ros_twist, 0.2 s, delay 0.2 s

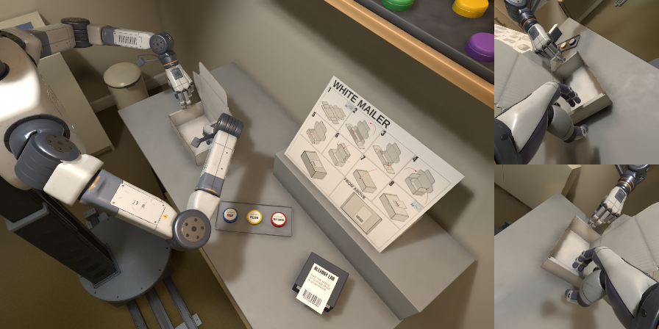R 496 -147 100, 0 -1 -100, 8 100 -1, 47, tips 15 15 124, 24 77 125, 6 77 125, -10 40 66, -21 39 59. L 508 124 103, 0 1 -100, 1 100 1, 47, tips 15 -15 124, 24 -77 125, 6 -78 125, -10 -40 66, -21 -39 59. Base. Camera 192 -782 997, 33 46 -82, 82 -57 0

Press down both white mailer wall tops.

right_twist: {linear: {x: 0.001, y: -0.002, z: 0.001}, angular: {x: 0.00, y: 0.00, z: 0.00}}
right_gripper: {position: 0.047}
right_thumb: {thumb_x: 0.000, thumb_y: 0.000, thumb_z: 0.000}
right_index: {index_x: 0.000, index_y: 0.000, index_z: 0.000}
right_middle: {middle_x: 0.000, middle_y: 0.000, middle_z: 0.000}
right_ring: {ring_x: 0.000, ring_y: 0.000, ring_z: 0.000}
right_little: {little_x: 0.000, little_y: 0.000, little_z: 0.000}
left_twist: {linear: {x: -0.003, y: 0.003, z: 0.002}, angular: {x: 0.00, y: 0.00, z: 0.00}}
left_gripper: {position: 0.047}
left_thumb: {thumb_x: 0.000, thumb_y: 0.000, thumb_z: 0.000}
left_index: {index_x: 0.000, index_y: 0.000, index_z: 0.000}
left_middle: {middle_x: 0.000, middle_y: 0.000, middle_z: 0.000}
left_ring: {ring_x: 0.000, ring_y: 0.000, ring_z: 0.000}
left_little: {little_x: 0.000, little_y: 0.000, little_z: 0.000}
cmd_vel: {linear: {x: 0.000, y: 0.000}, angular: {z: 0.00}}
